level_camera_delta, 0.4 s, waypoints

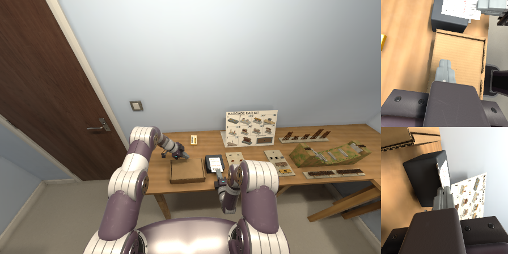R 184 834 444, -7 16 98, -1 -99 16, 0. L -24 771 518, 62 78 5, 5 1 -100, 0. Base. Camera 915, 0 69 72, 100 0 0

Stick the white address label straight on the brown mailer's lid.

R499484493498500500499 L500500500501500500500 B500500500
